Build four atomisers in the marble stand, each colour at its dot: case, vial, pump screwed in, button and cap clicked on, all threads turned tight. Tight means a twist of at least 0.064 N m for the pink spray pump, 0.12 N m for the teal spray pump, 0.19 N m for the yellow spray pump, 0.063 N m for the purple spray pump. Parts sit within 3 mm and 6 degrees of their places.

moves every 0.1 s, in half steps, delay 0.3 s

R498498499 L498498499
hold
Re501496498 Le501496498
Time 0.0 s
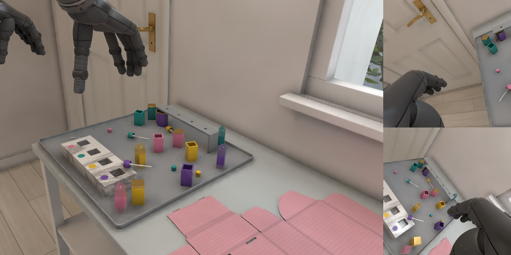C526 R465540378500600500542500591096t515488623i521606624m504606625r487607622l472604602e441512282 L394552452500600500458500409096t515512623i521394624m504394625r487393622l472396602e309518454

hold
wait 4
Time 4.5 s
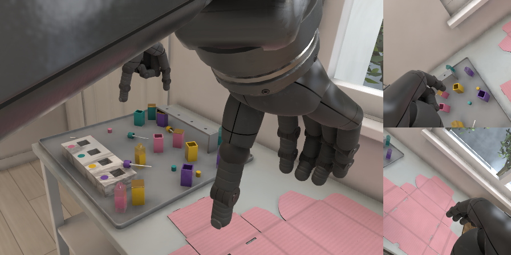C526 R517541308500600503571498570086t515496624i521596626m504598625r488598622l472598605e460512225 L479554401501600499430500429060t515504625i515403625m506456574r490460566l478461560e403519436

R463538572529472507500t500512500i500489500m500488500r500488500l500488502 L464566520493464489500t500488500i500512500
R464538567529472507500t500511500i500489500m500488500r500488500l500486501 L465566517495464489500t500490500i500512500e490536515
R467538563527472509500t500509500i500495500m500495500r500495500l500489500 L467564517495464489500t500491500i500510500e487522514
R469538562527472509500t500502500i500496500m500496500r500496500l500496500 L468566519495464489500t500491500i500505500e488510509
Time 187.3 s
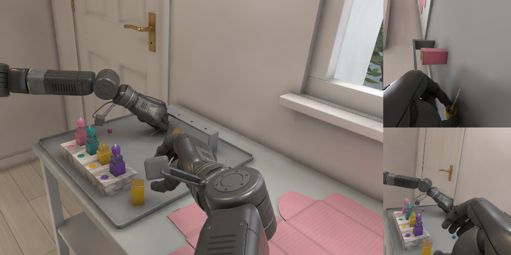C526 R490577364446570546510450586036t515521624i521572625m504572625r488573622l472575609e494555248 L481612477533574558413500550006t515469624i516439625m507456566r490459559l479460553e368570452

L489482482500458500500r500498499
L489486482500456500500
L489488482500456500500
L491490482502456499500l500500499
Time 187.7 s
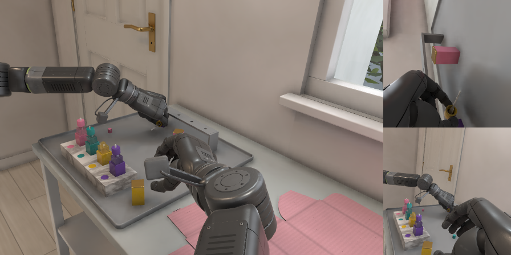C526 R490577364446570547510450586036t515521624i521572625m504572625r488573622l472575609e494555248 L480607475522575563406500533007t515469624i516439625m507455564r490459557l478459552e369570451

L489492482502456499500
L489494482500456500500t501492498
L487494483500456500500t501493498m500500499
L490496484500456500500
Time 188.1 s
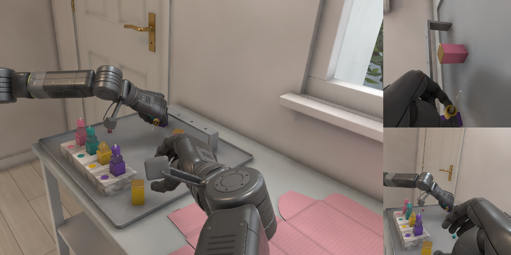C526 R490577364446570546510450586036t515521624i521572625m504572625r488573622l472575609e494555248 L478605472505575566400500508007t515469624i516439625m507455564r490457556l478459552e374573449

L490498484500456500500t501492498i501507498
L490498484500456500500t501494498i501506498
L488496485500456500500e548498477
L488496487501456502500t501494499e548494477
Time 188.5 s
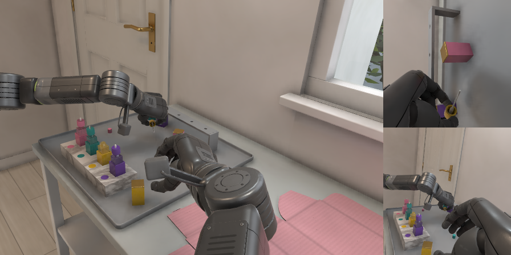C526 R490577364446570546510450586036t515521624i521572625m504572625r488573622l472575609e494555248 L475604469484575565403500475007t515469624i516439625m507455563r490457556l478459551e381576445

L488498487501456502500
L490502484500458500500
L488502485502458499500
L488502485502458499500
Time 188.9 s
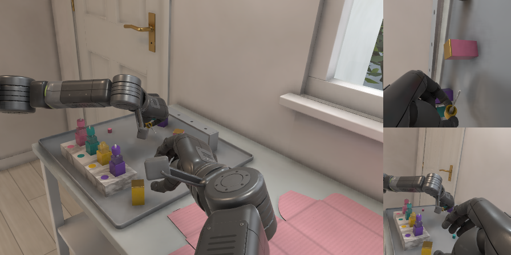C526 R490577364446570546510450586036t515521624i521572625m504572625r488573622l472575609e494555248 L472604466465575557414500448007t515469624i516439625m507455563r490457556l478459551e390576441

L486504485500456500500
L488506487500456500500
L489514489500456500500
L492516492500460500500
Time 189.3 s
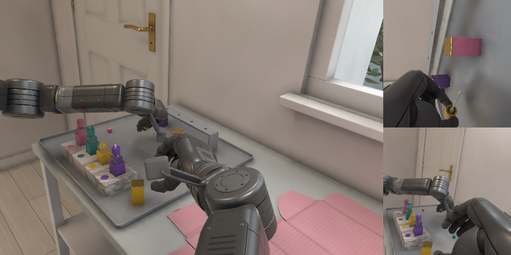C526 R490577364446570546510450586036t515521624i521572625m504572625r488573622l472575609e494555248 L470605462451574545432500426007t515469624i516439625m507455563r490457556l478459551e398576435

L493514496500474500500
L495504497500488500500
hold
hold
